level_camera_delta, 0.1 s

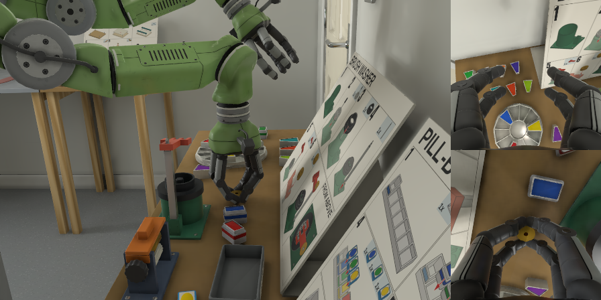R 3 374 784, 0 100 0, -95 0 -31, 0, tips 19 -5 145, 18 6 145, -18 6 145, -18 -5 145. L 119 167 990, 58 78 -24, -35 -3 -94, 61, tips 18 39 147, 18 -39 146, -18 -39 146, -18 39 146. Base. Camera 1197, -2 34 94, 100 5 0

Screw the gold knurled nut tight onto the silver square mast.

R499469499500499500500t500511495i500483492m500484492r500516492 L460500469494534506501t500500500m500500500 B500500500
